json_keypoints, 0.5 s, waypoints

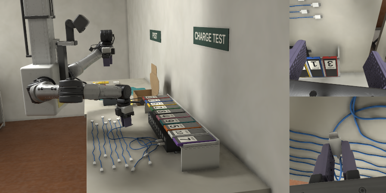R 485 -237 89, 8 7 -99, 60 -80 -1, 16. L 330 207 347, 0 0 -100, 0 100 0, 94. Base. Camera 685 -1866 613, -6 97 -23, 100 5 -3
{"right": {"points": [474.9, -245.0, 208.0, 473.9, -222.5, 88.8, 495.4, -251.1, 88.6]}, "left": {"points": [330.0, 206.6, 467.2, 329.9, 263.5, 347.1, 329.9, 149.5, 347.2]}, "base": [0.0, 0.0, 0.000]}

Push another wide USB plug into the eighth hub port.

{"right": {"points": [524.4, -310.9, 172.8, 533.9, -297.3, 53.5, 539.5, -316.5, 53.5]}, "left": {"points": [330.3, 206.8, 467.3, 330.2, 263.7, 347.2, 330.3, 149.7, 347.3]}}
